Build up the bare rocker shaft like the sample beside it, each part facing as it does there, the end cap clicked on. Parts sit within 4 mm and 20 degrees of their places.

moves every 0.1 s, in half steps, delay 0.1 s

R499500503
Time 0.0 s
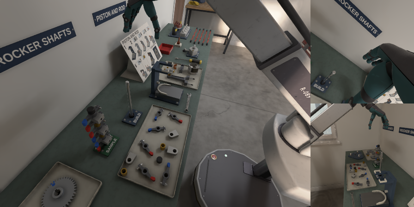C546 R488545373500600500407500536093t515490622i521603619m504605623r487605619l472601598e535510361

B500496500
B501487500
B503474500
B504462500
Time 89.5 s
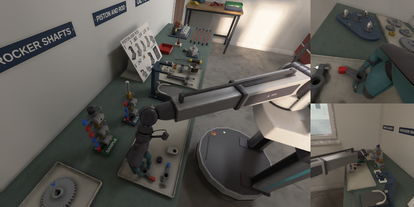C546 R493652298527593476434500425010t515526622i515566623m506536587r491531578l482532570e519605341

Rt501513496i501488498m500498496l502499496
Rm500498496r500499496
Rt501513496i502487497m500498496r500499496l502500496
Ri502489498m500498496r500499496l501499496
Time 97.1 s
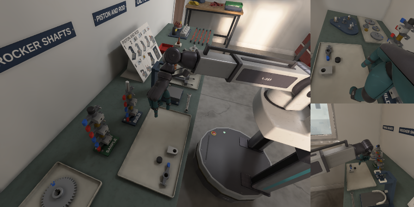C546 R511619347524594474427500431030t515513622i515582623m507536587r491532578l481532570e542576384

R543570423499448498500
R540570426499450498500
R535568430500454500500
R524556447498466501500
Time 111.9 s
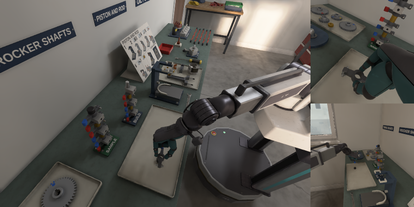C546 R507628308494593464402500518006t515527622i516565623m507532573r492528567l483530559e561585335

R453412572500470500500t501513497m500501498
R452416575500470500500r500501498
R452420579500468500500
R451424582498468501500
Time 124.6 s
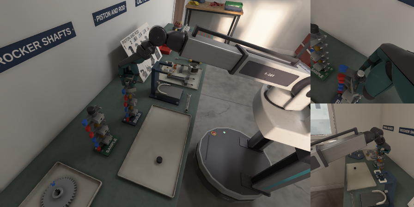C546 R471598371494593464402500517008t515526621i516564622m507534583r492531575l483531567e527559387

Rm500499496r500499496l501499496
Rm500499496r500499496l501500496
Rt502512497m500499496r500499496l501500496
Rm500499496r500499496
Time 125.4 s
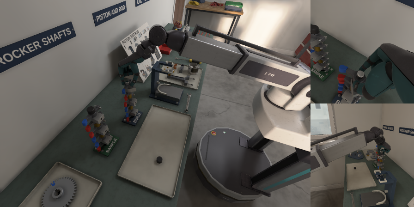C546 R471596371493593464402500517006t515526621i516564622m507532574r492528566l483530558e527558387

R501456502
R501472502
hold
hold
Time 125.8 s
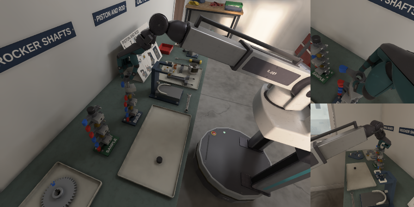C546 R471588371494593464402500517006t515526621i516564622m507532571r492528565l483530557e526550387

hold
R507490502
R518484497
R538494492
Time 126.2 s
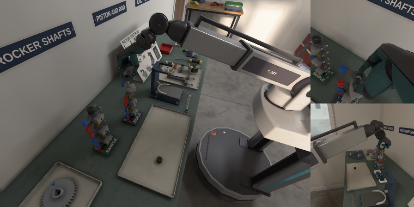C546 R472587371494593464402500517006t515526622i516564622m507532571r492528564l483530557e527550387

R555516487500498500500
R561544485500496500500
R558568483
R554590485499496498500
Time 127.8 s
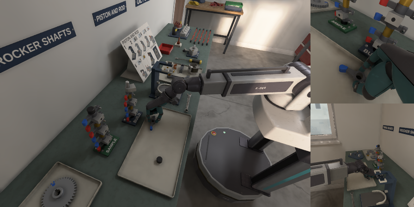C546 R500652362496593464400500509006t515526622i516564622m507532571r492528564l483530557e555605382

hold
R499500503t502510497i501490498m500501499
R499502503t500503499i500497499m500500499r500500499
Rt500499500i500501500m500500501r500500499
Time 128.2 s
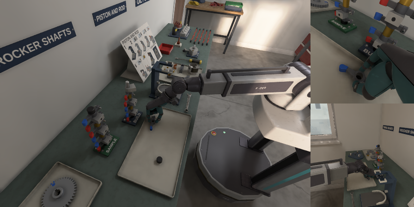C546 R500652362496593464400500509007t516526622i515564622m507532570r492528564l483530557e555605382

R501500502m500500501r499500500
Rt500499500i500501500r499500500
R499496503t500499500r500500499
R498484505t500497500i500503500r500500499
R497468510t500495500i500506500m500501503r500500503l500500502
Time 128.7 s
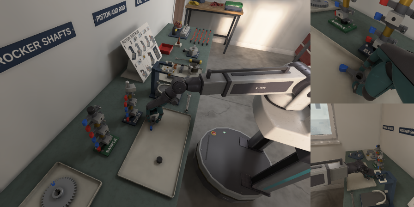C546 R500652362496593464400500509010t516524622i515566622m507532571r492528565l483530557e555604382

R493450520t500496500i500507500m500502506l500500505
R485436532m500501506r500502509l500501510
R478420543498502501500i500503500m500500508l500501507
R476408553m499501507r500501505
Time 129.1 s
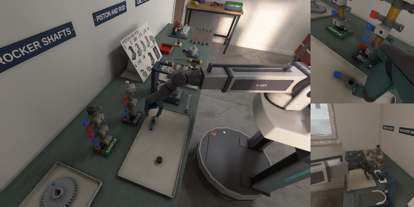C546 R498641366496593464400500509018t515520622i516573622m507534576r492529570l482530562e553596385

R474402553500502500500m499501506r500501503l500501502
R471404550500504500500r499501503l500501505
R466406544m500501503
R462412534l500501502
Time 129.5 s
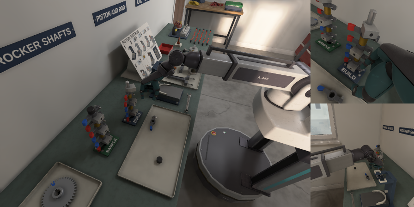C546 R493620377495593464401500512020t515519622i516574622m506534584r492531576l482532568e548578394

R461428520500498500500m500502502l500501501
R464446506
R469462497500498500500l500500501
R473476491
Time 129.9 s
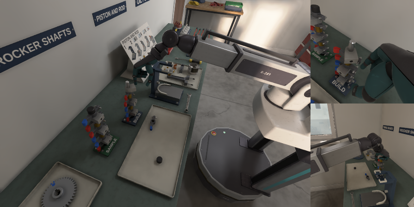C546 R485604381496593464401500511021t515519622i516575622m506536586r491531578l482532570e539564398

R477486492498498501500
R484496493
R491504495500498500500
R497508497
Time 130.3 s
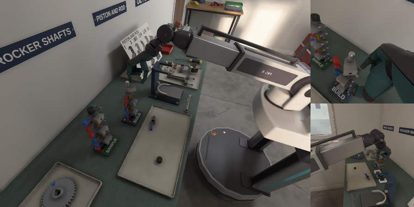C546 R480600379496593464400500510021t515519622i516575622m506536586r491531578l481532570e534561397

R511506496
R525502492
R525500488
R518500486
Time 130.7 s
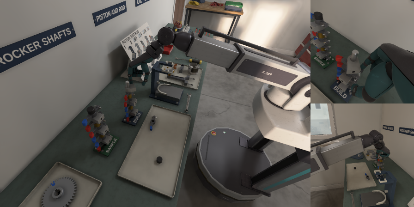C546 R482602378497593464400500509021t515519622i516575622m506536586r491531578l481532570e536562395

R513500489
R508500493
R503498497
hold
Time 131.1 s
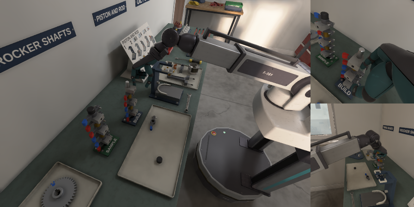C546 R485602375496593464400500509021t515519622i516575622m506536586r491531578l481532570e539563392

hold
hold
R501492504t499496500i499505500
R503486503
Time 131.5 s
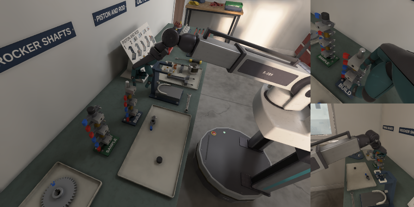C546 R485602374497593464400500509021t515519622i516575622m506536586r491531578l481532570e539563392

R508494503500502500500t500497500
R513506501
R521524498500504500500
R529542493500506500500
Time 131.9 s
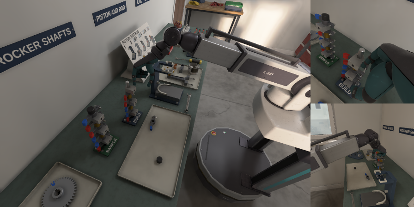C546 R487601374496593464401500510027t515516622i515579623m506536587r491531578l481532570e541562392

R536564483500506500500
R544584474500508500500
R546594469500510500500
R542600466500508500500
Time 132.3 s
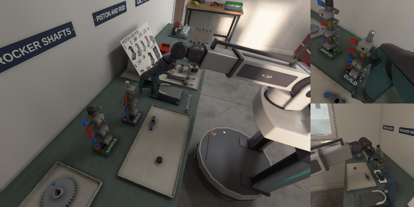C546 R494614370494593464401500515027t515516622i515579622m506536587r491531578l481532570e550574387

R537596468500506500500
R530588473499506498500
R519570482499506498500
R508548493
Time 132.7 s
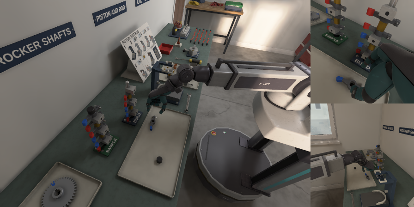C546 R503636363492593464402500521027t515516622i515579622m506536587r491531578l481532570e560591380

R501526497
hold
hold
hold
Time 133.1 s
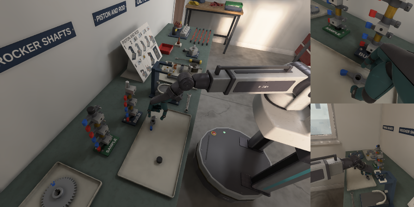C546 R504642361492593464403500522027t515516622i515579622m506536587r491531578l481532570e561597378

R493514505t500503500i500495500
R487528505500502500500t500506500i500491500
R485532506t500509500i500489500
R487528505t500509500i501490500
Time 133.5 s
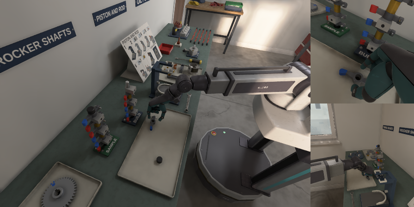C546 R502646362492593465403500523020t515520622i515573623m506536587r491531578l481532570e559599378

R491524504t500507500i501492500
R494520502t500508500i500498500
R499512503t500503500i500503500
Rt500502499i500497500
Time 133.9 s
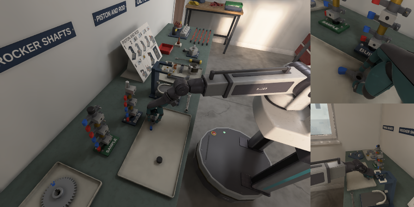C546 R500651362492593465403500523010t515527622i515567623m506536587r491531578l481532570e557604378

R499502503t500505498i501490498m500499497r501499496l501500498
Rt500503499i501492499m500498496l502499496
Rt500505499m500498496r500499496
Rm500498496r500499496l501499496
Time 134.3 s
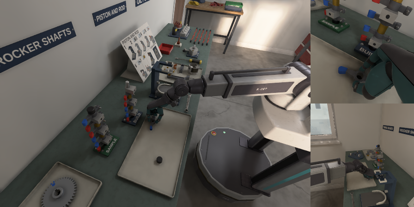C546 R500652362492593465403500523009t515526622i516565623m506535583r492530575l483531567e557604378

Rm501498496r500499496
Ri500495499m501499496r500499496l501500498
R501498502
R501482502
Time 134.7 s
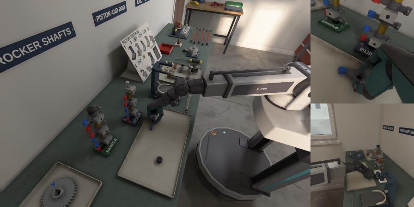C546 R500652362492593465403500523008t515526622i515565623m507533579r492529571l483531563e557604378

R499462503500502500500m500500498r500500497
R494434502
R493412503500502500500
R491396504500502500500t501508498i501494499r500500497l500500499
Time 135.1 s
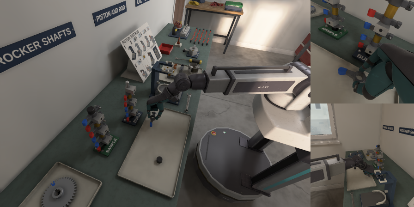C546 R500641362491593465403500524008t515526622i515565623m507533577r492529570l483531562e557598378

R486390503498504501500t501509498i501493499m500500498
R484386504498504501500t501510497i501491498m500500496r500500496l501500498
R481386507500504500500t501511497i501489498m500499496r500500496l501500497
R474388510500504500500t501512497i502488498m500499496r500500496
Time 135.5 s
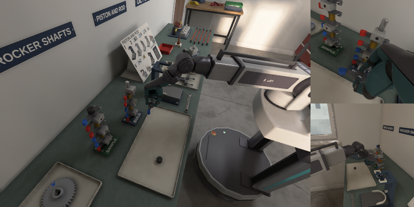C546 R497616363490593465404500527007t515527622i515565623m507533574r492529568l483531560e555578378

R466390511500504500500r500500496l501500498
R454400514500506500500t502513496m500500498
R441408519498506501500
R432428525498506501500
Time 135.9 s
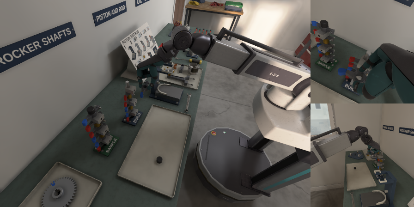C546 R488593365489593466405500531007t515526622i516564623m507532571r493529565l483531557e547558378

R429452528
R439482524500504500500
R452504519
R470520512501502502500
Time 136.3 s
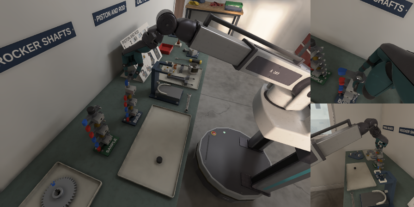C546 R474585370488593466406501534007t515526622i516564623m507533570r493529564l483531557e533548382

R486526508
R495518504
hold
hold
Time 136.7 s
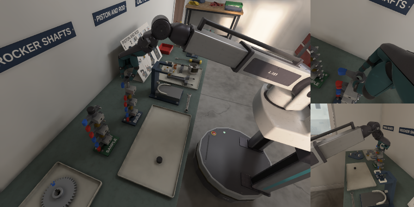C546 R471589371488593466406500534007t515526622i516564623m507533570r493529564l483531557e529551383

hold
R500498500498500501500
R497502499496500500500
R498506501
R499508503
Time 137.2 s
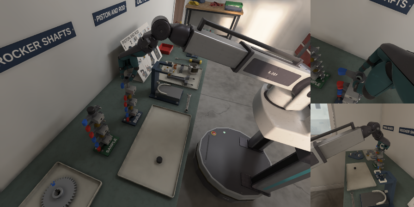C546 R471590371488593465406500534007t515526622i516564623m507533570r493529564l483531557e529552383

R501508502
R501510502
R501510502
R499510503
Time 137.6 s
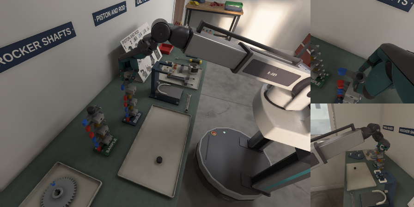C546 R471592371488593465406501534007t515526622i516564623m507533570r493529564l483531557e529554383

hold
hold
hold
R501510504
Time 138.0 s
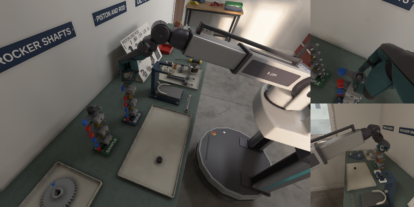C546 R471593371488593465406501534007t515526622i516564623m507533570r493529564l483531557e528555383

R500520504503502501500
R499520503
R501514502
R499508503
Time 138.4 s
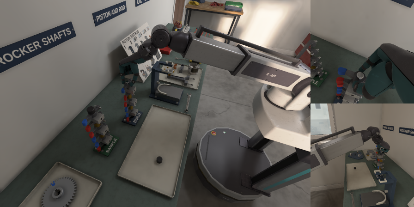C546 R471597371487593466406500535007t515526622i516564622m507532570r493529564l483531557e529558382

R499502503
hold
hold
R499500503t501507498i500495499
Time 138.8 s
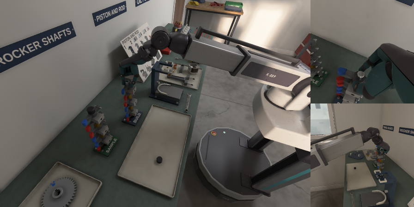C546 R471598371487593466406500535007t515526622i516563622m507532570r493529564l483531557e529559382

Rt500501500i500501500r500500501l501500500
R501500502t500499500r500500499l500500499
Rr500500499l499500500
R499498503t500499500i500501500r500500499l500500501
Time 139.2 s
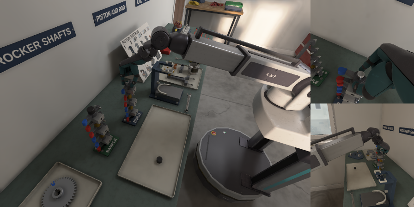C546 R471598371487593466406500535009t515524622i516565623m507532570r493529564l483531556e529559382

R499494503t500499500l500500501
R502484499t500495500i499505501m500500501r500500501
R506474493t500493499i499510500m500502505r499499505l501499505
R512470482502500499500t500491500i500512500m499502507r499501509l500501509
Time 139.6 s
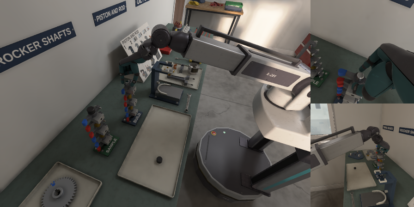C546 R471595370487593466406500535014t515521622i515568623m507533571r493529565l483530557e529558382

R518468469504498499500t500495500i500508500m499500509l500501506
R527476459504498499500t500499500m499502509r499501505l499503506
R537492451504500499500m500502505r500501503l500501506
R549512440506500498500t500501500m500501503r500501503
